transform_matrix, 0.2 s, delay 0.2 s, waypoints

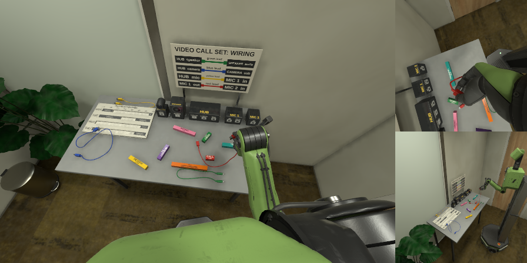R 444 -220 259, 82 14 -55, -46 -39 -80, 7, tips 15 36 125, 24 57 126, 6 58 126, -10 43 56. Base. Head -9 57. Camera 119 -11 845, 53 -8 -84, -15 -99 0
matrix: 0.327 -0.463 0.824 0.444 -0.911 -0.386 0.145 -0.220 0.251 -0.798 -0.548 0.259; gripper: 0.007; thumb: 0.015 0.036 0.125; index: 0.024 0.057 0.126; middle: 0.006 0.058 0.126; ring: -0.010 0.043 0.056
base: 0.000 0.000 0.000
head: -0.150 1.000

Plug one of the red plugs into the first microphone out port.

matrix: 0.327 -0.463 0.824 0.444 -0.911 -0.385 0.146 -0.219 0.250 -0.798 -0.548 0.260; gripper: 0.000; thumb: 0.017 0.057 0.116; index: 0.022 0.045 0.122; middle: 0.005 0.047 0.120
base: 0.000 0.000 -0.157
head: -0.148 1.000
